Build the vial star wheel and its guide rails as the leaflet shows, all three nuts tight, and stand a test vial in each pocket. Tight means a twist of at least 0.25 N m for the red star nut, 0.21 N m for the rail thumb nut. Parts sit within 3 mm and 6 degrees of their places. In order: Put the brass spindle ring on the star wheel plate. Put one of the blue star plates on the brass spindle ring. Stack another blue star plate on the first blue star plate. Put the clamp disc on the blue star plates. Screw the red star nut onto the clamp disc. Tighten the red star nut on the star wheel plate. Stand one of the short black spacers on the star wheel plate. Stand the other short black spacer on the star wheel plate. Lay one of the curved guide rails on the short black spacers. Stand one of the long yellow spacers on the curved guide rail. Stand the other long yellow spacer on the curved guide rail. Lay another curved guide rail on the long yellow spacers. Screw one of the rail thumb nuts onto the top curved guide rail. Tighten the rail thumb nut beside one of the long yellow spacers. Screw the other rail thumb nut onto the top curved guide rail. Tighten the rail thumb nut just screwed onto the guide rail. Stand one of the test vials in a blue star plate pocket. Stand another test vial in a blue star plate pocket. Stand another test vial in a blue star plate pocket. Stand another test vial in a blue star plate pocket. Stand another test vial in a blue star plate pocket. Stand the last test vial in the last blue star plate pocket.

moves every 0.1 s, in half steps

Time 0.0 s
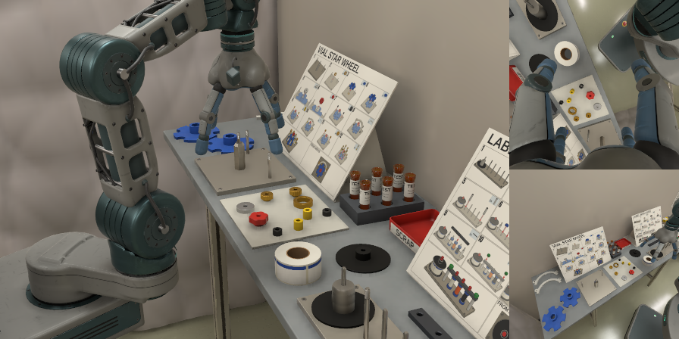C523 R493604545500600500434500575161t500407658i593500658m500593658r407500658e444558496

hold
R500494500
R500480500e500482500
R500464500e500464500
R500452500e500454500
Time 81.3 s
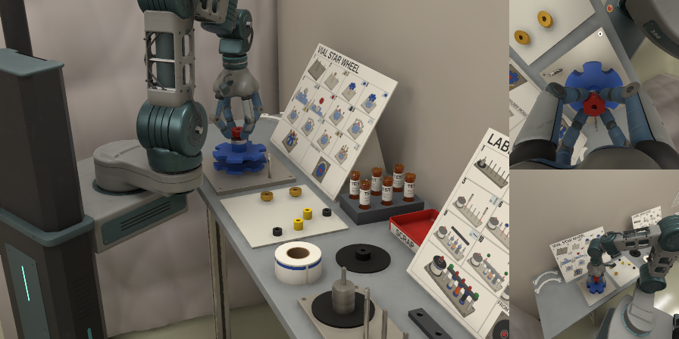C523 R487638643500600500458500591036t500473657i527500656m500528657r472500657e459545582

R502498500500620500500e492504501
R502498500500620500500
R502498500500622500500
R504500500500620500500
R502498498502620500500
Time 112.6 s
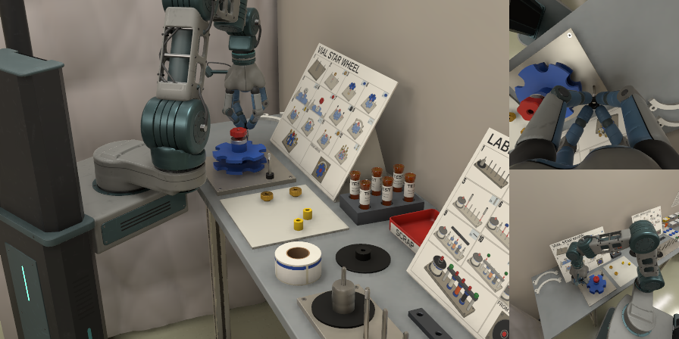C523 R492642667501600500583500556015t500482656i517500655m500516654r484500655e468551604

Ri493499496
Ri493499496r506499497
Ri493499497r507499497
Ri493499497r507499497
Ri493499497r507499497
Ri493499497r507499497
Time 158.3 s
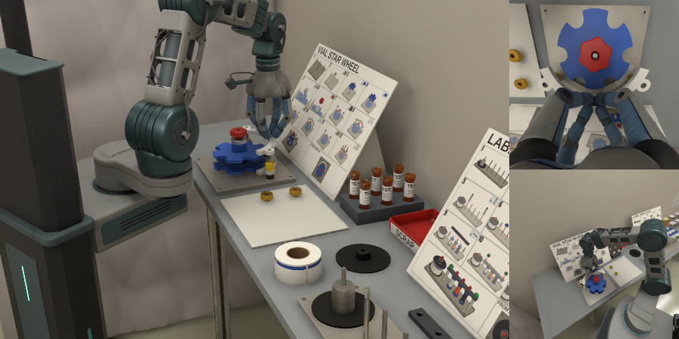C523 R507642649500600500543500590013t500484657i516500658m500516657r484500658e468551594

R500510500
R500510500
R500510500
R500512500
R500512500
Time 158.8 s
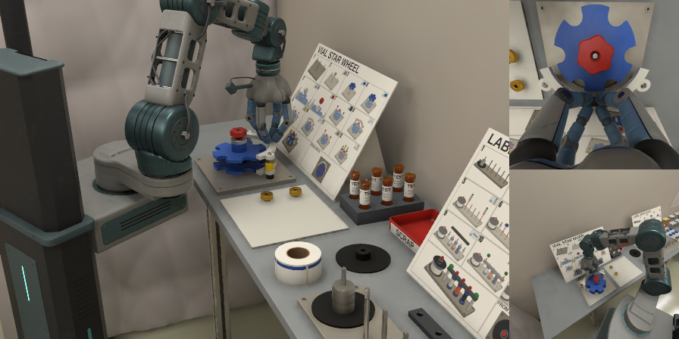C523 R507645649500600500543500590013t500484657i516500658m500516657r484500658e469551595

R500512500
R500510500
hold
hold
hold
R500500500t500509495i485500492r516500491
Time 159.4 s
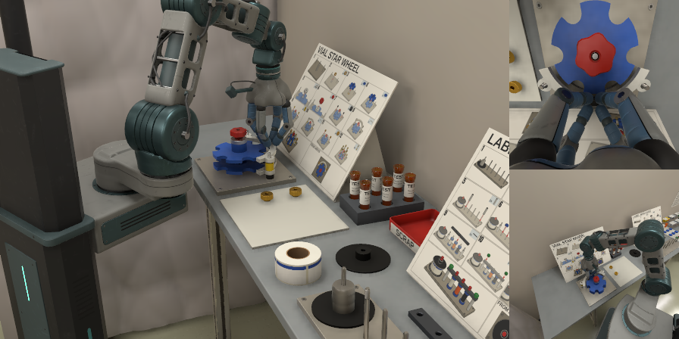C523 R507647649500600500543500590013t500484657i515500658m500517657r484500658e469552596

Rt500502497i494500495m500494495r506500494
Rt500491500i508500499m500507499r493500498
Rt500485501i516500500m500514500r485500500
Rt500484501i517500501m500516501r483500501
Rt500491500i511500501m500511501r489500501
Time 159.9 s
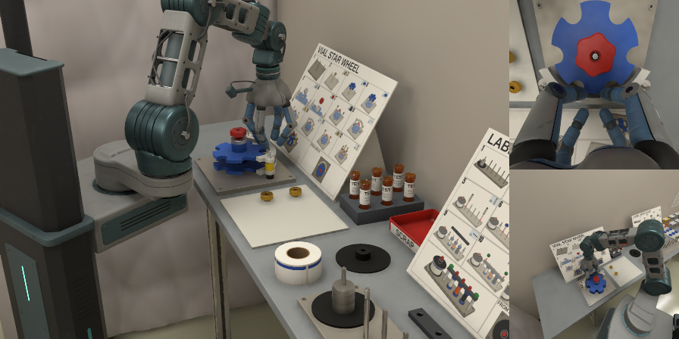C523 R507647649500600500543500590041t500470657i529500657m500529657r471500657e469552596

Rt500497500
hold
hold
R500496500
R500492500
R500484498
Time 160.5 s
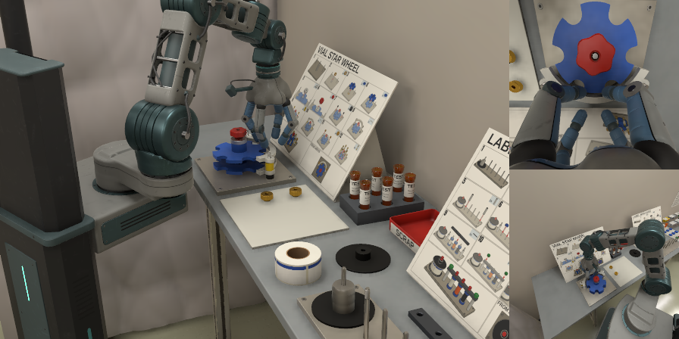C523 R507646649500600500543500590045t500468657i532500658m500532657r468500657e469551595

R503476488500496500500
R514470454500482500500
R520468420500466500500
R516474390500452500500
R505486379500444500500
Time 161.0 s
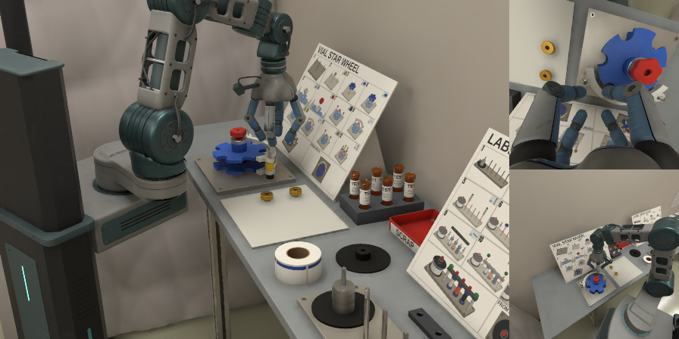C523 R510639631500600501517499599045t500468657i532500658m500532657r468500657e464548585

R490504374498440500500
R478522378498440500500
R475544386498444500500
R476556400498454500500
R483554429498472500500
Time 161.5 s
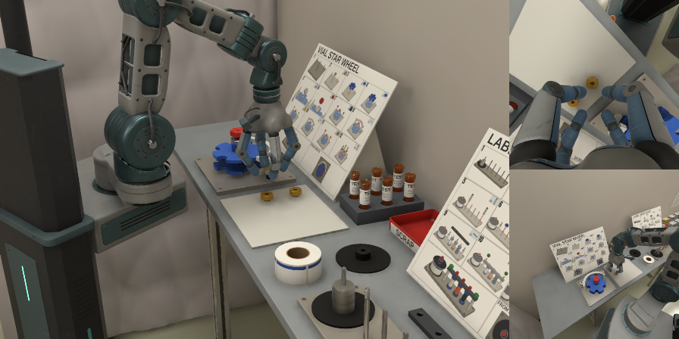C523 R505648602500600500470500596045t500468657i532500658m500532657r468500657e452546571

R490542461500488500500
R496528484
R499518494e500508504
hold
R498504500
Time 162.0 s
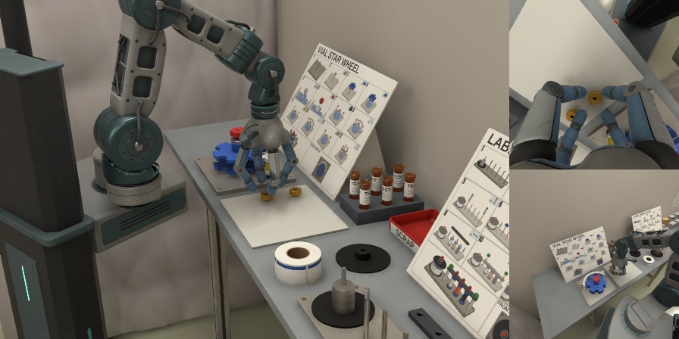C523 R503654599500600500468500595045t500468657i532500658m500532657r468500657e452547571

hold
hold
hold
R500500502
R500504502
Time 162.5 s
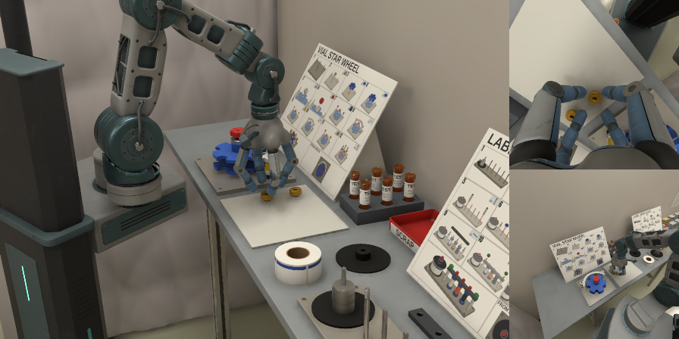C523 R504654599500600500468500595045t500468657i532500658m500532657r468500657e452547571

R500508502
R498510502
R500512500
R500512500
R500512500
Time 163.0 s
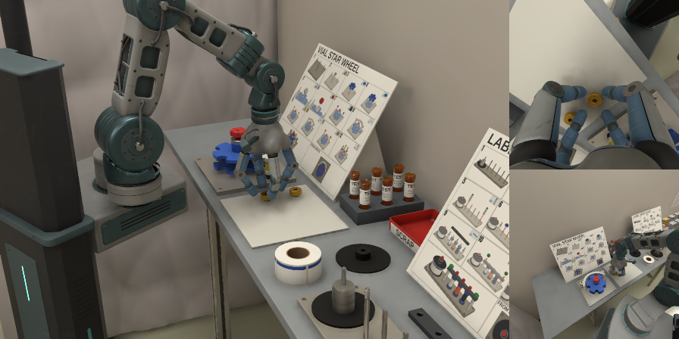C523 R504657599500600500468499595045t500468657i532500658m500532657r468500657e454547572

R498510500
R500512500
R500512500
R500512500
R500508500
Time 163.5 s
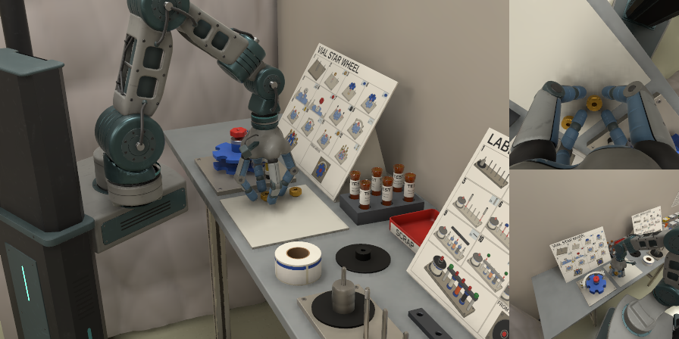C523 R503660599500600500468500595045t500468657i532500658m500532657r468500657e455548573

hold
R500500500
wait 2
Rt500507500i493500500m500494500r507500500
Rt500512500i488500500m500489500r512500500
Rt500511500i488500500m500489500
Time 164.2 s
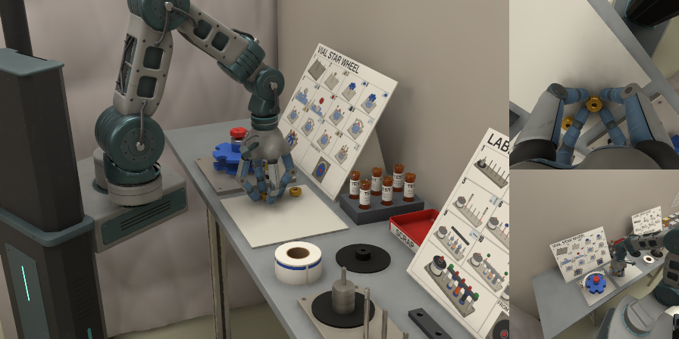C523 R503660599500600500468500595030t500477658i524500658m500525657r476500657e456548573

Rt500502499i496500499m500497499r503500499
Rt500505497i491500496m500492496r508500496
Rt500509495i485500492m500486493r515500492
R500496500t500512495i482500491m500482492r518500491
R500480502t500507498i489500495m500489496r512500495
R501460510500494500500i489500495
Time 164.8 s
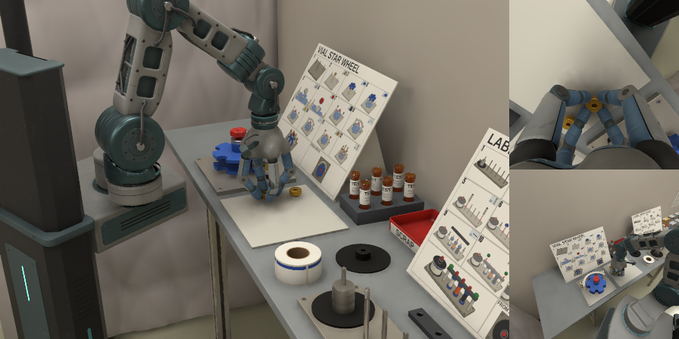C523 R503660599500600500468500595023t500480656i520500657m500522656r479500656e455548572

R501438534498476500500
R500428562498454500500t500507497i488500495m500488495
R501426590500430500500t500508496i486500494m500486494r514500494
R498430605500414500500t500510495i484500492m500484492r516500492
R494438607500406500500r517500492
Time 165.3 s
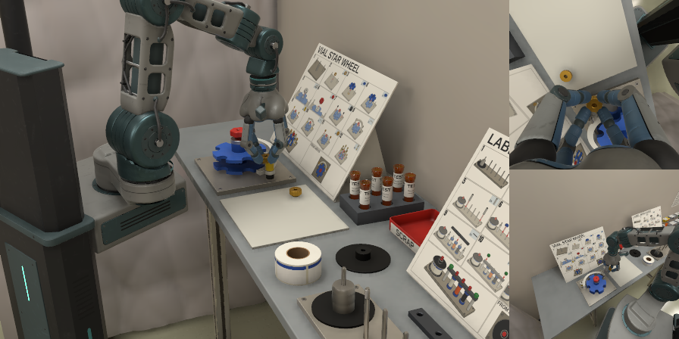C523 R503641616501600500429500570023t500480656i521500657m500522657r479500657e453546574

R490444605500404500500i483500491
R486454604500404502500
R484464602500404502500
R480480602500404500500
R474498605500404500500e528514566
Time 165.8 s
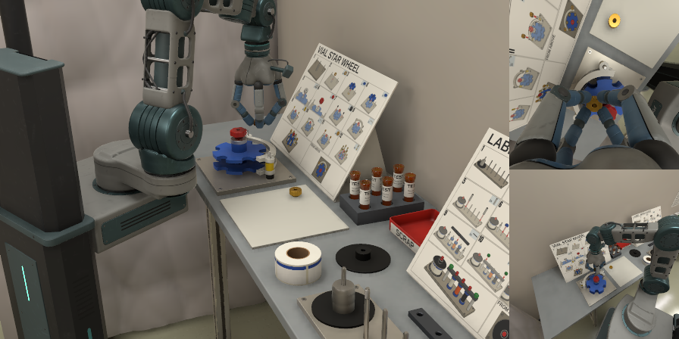C523 R500630643500600500400500490023t500480656i520500657m500522657r479500657e462546585

R466524610500408500500
R464542604500418500500
R470548581502446500500
R481542550502476500500
R490528521502494500500
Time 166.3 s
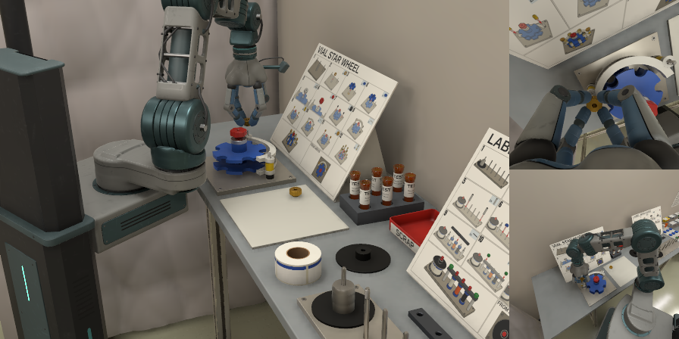C523 R492639666500600499423499436023t500480656i520500657m500522657r479500657e468550603

R497516506
R500508500t500508496i486500493m500485493r515500493
Rt500506497i489500495m500489495r511500495
hold
hold
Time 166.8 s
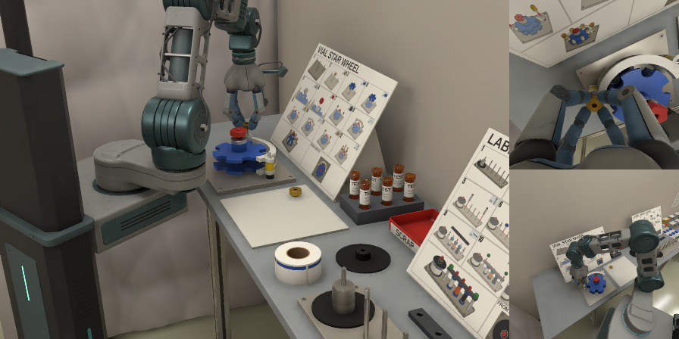C523 R492642667500600500423500436023t500480656i521500657m500522657r479500657e468550604

hold
R500502500
R502504500
R502508500
R500510500
R500512500
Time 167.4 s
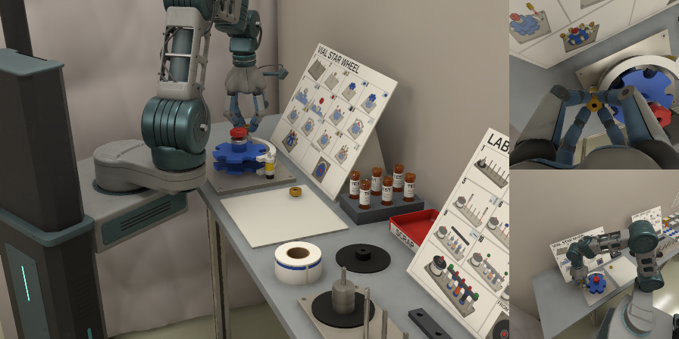C523 R492643667500600500423500436023t500480656i521500657m500522657r479500657e468551605

R500512500
R500510500
R500506500
R500504500
Rt500508497i487501494m500486494r514501494
R500500500t500509496i485501492m500484492r516501492
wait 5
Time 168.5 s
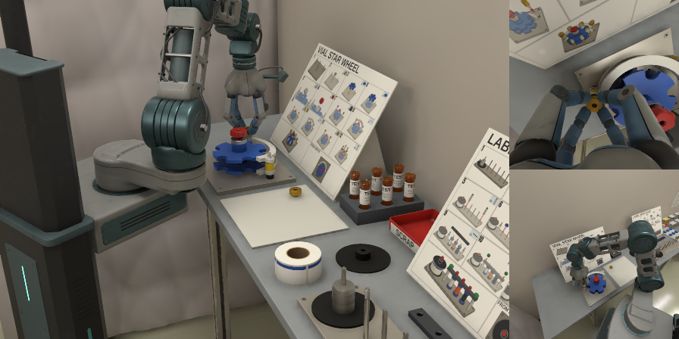C523 R492645667500600500423500436023t500480656i520500657m500521656r479500657e468551605

R500500500500516500500t500506497i490501495m500489495r511501495
R500500500500536500500
R500500500500572500500i489501495
R500500500500604500500t500507497i488501495m500488495r512501495
R500500500500620500500t500508497i486501494m500486494r514501494
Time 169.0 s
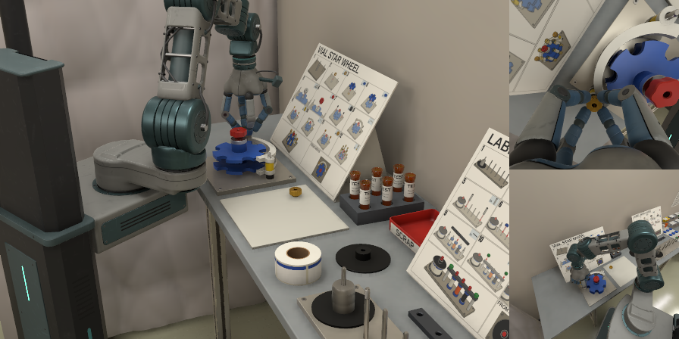C523 R492645667500600500401500490023t500480656i521500657m500522657r479500657e469551605

R500500500500624500500t500510496i485501493m500485493r516501493
R500500500500624500500i484501492m500484492r517501492e496508498
R500500500500624500500t500510495
R500500500500624500500r516501492
R500502502500624500500
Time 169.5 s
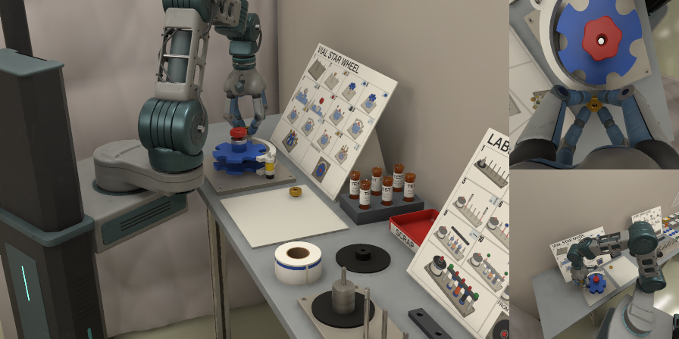C523 R492645667500600500438500579023t500480656i521500657m500522657r479500657e468552605

R500500502500624500500
R500500502500624500500e496508500
R502500502500624500500
R502500502502624500500
R502500502502624500500
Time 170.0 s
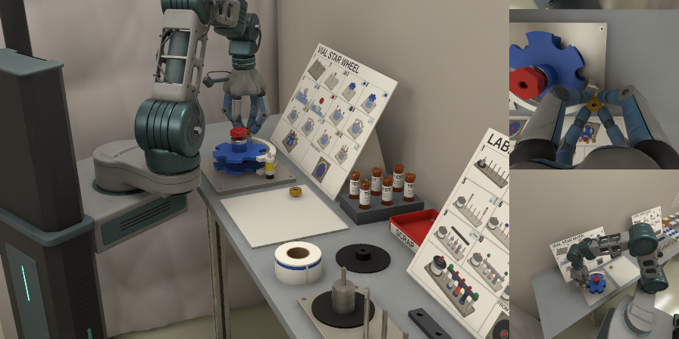C523 R492645667500600500543500590023t500480656i521500657m500521656r479500657e467553605

R502500500500624500500
R502500500500624500500e496508500
R502500500500624500500
R502500500502626500500
R502500500502626500500
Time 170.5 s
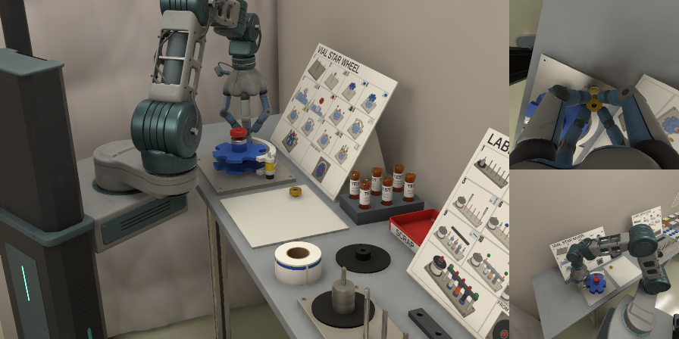C523 R492645667500600500599500489023t500480656i521500657m500521656r479500657e467554605

R502500500502624500500e496508498
R502500500500624500500
R502500500500624500500
R502500500500624500500
R502500498502624500500e494508497
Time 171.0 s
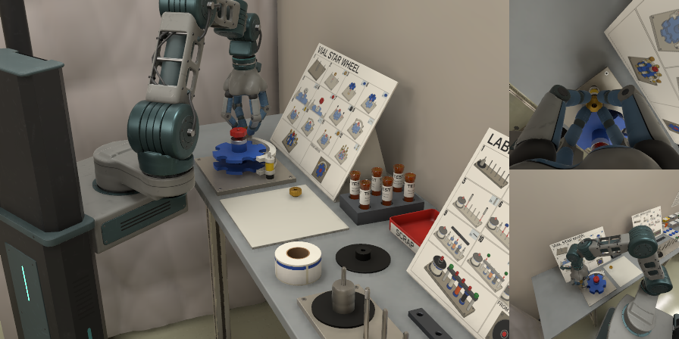C523 R492645667500600500534500406023t500480656i521500657m500521656r479500657e466555605

R502500498500616500500
R500500498500576500500
hold
hold
hold
Rt500505498i492500496m500492496r509500496
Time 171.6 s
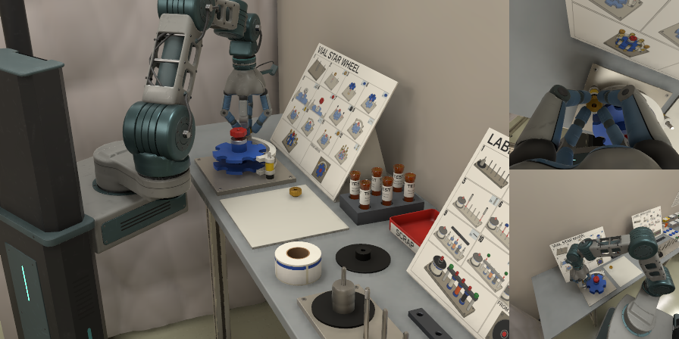C523 R492645667500600500490500401023t500480656i521500657m500521656r479500657e465556604

R500500500500496500500t500499500i501500500m500499500r500500501
R500500500500486500500t500498500i502500500m500502500r498500500
R500502500500470500500t500496500i504500500m500504500r496500500
R500502500500436500500t500495500i506500500m500506500r494500499
R500500500500402500500t500494500i506500500m500506500r494500499
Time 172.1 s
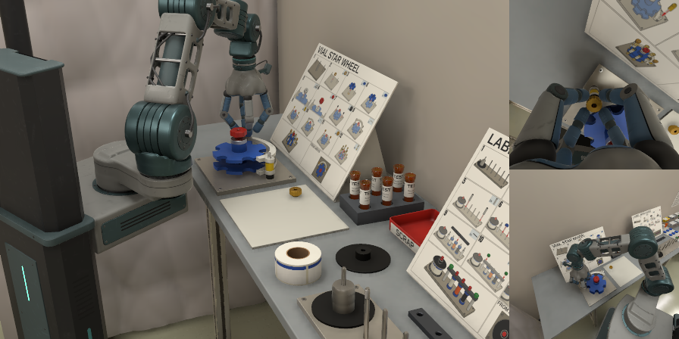C523 R492645667500600500523500403033t500474657i526500657m500526657r474500657e466555604

R502498500500384500500m500504500r496500500e500500500
R500500500500380500500t500498501m500502501
R500500500500380500500
R500500500500380500500
R500500500500380500500
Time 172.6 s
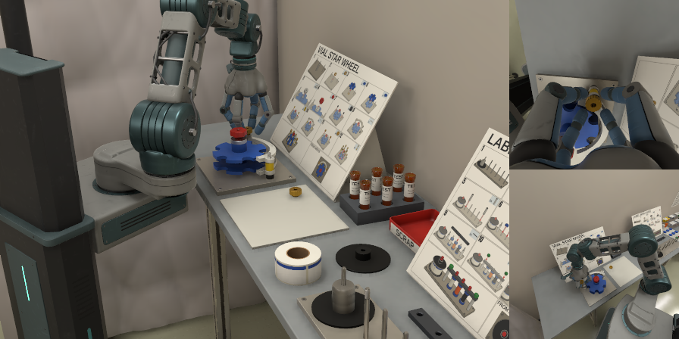C523 R492645667500600500597500474039t500471658i529500657m500529658r471500657e466554605

R500500500500380500500
R500500502500380500500e500500500
R500500500500380500500
R500500498500382500500
R502500500500382500500
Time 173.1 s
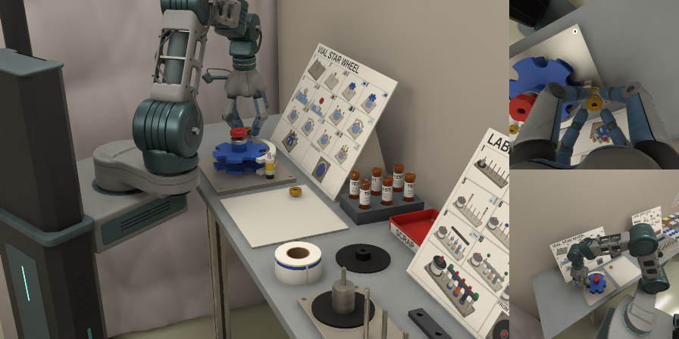C523 R492645667500600500576500565040t500471658i529500657m500529658r471500657e467553605

R500500502498380500500
R498498500500380498500
R500500500500380498500e498500500
R500500500500380500500
R500500500500380500500
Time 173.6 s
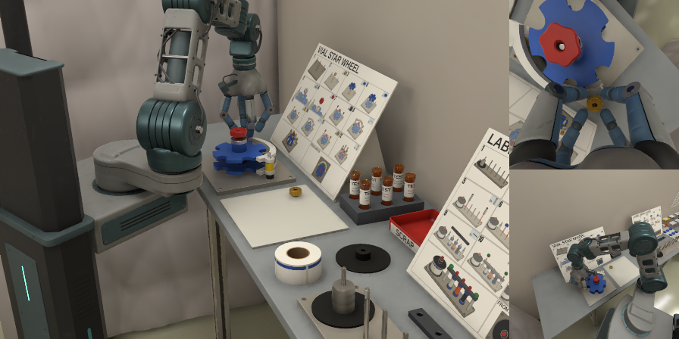C523 R492645667500600500467500595039t500471658i529500657m500529658r471500657e468552605

R500500500500380500500
R500500500500382500500
R498500500500382498500e498502502
R500500500500380498500
R500500500500380498500
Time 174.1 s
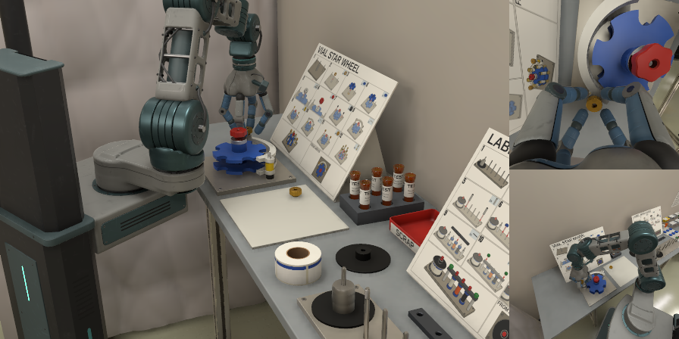C523 R492645667500600500401500516039t500471658i529500657m500529658r471500657e468552605

R500500500500380500500
R500500500498380500500
R500498500500380500500
R500500500500388500500
R500500500500428500500
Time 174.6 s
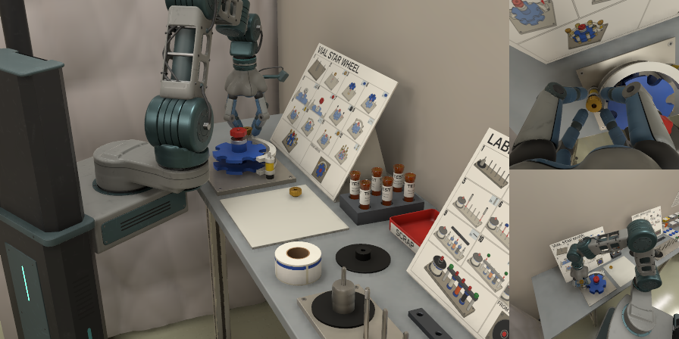C523 R492645667500600500430500429039t500471658i529500657m500529658r471500657e469550605

hold
R500500500
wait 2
Rt500505500i496500501m500494500r504500501
hold
R500500500500502500500t500505500i496500500r504500500
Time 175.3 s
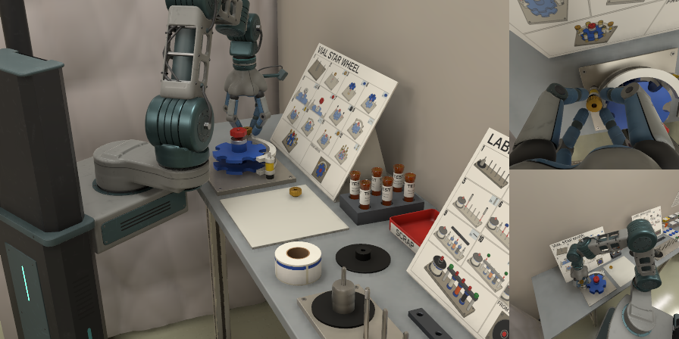C523 R492645667500600500439500421032t500475658i527500658m500526658r473500658e469550606

R500500500500506500500t500505500i494500500m500495500r506500500e496506496
R500500500500518500500t500503499i496500498m500496498r504500498
R500500500500536500500t500505498i492500497m500492497r509500497
R500500500500570500500t500508496i489500494m500487494r512500494
R500498500500600500500i490500495m500489495r511500495
